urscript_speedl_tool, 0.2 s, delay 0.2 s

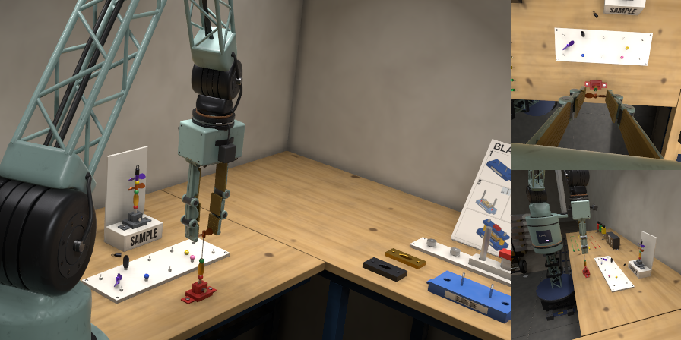R -42 768 1707, -1 100 1, 71 0 70, 52. Base. Camera 940, 3 34 94, 100 -9 0

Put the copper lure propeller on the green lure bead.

speedl(in_tool([0.000, 0.001, 0.021, 0.00, 0.00, 0.00]), a=5)
rq_move(193)
set_base([0.000, 0.000, 0.00])
